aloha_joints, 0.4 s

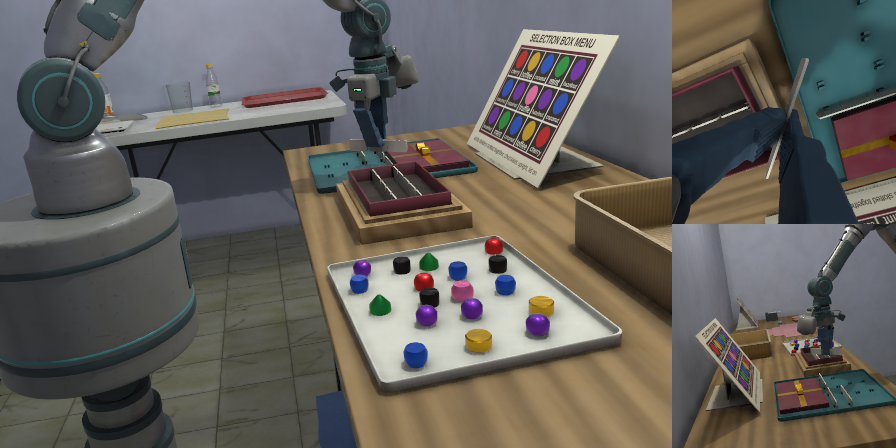R joints 1 36 101 2 42 54, 594 -2 95, 2 2 -100, 84 55 3, 1. Torso joints 157. Base. Camera -7 -1086 376, 39 86 -33, 89 -44 -11
[0.015, 0.621, 1.761, 0.036, 0.733, 0.949, 0.02, 0.157, 0.000, 0.000, 0.000]

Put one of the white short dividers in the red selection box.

[0.142, 0.600, 1.819, 0.061, 0.710, 0.221, 0.00, 0.157, 0.000, 0.000, 0.000]
